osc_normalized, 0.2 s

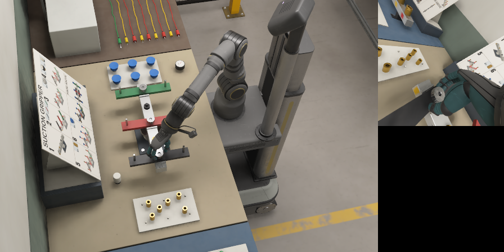R 417 280 940, -2 -1 -100, 93 37 -2, 36, tips 12 15 105, 20 63 105, 6 63 105. Base. Camera 602 1211 2491, -17 -54 -82, -97 23 5

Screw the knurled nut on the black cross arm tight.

[0.003, 0.001, 0.008, 0.008, 0.000, 0.546, 0.10, 0.000, 0.000, 0.000, 0.000, 0.000, 0.000, 0.000, 0.000, 0.000, 0.000, 0.000, 0.000]
